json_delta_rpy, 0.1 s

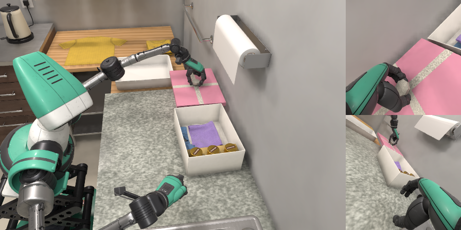R 572 -351 120, 22 27 -94, 58 74 35, 54, tips 15 12 124, 24 81 126, 7 81 125, -10 40 66, -21 39 60. L 771 279 129, 0 0 -100, -98 17 0, 24, tips 15 -27 123, 24 -67 124, 5 -65 124, -10 -42 56, -22 -42 51. Base. Camera 504 -867 890, 10 76 -64, 99 -13 0

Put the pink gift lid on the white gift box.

{"left": {"position": {"x": -2.7, "y": -1.9, "z": 8.0}, "rotation": {"roll": 0.2, "pitch": 0.0, "yaw": 0.2}, "grip": 0.10}}
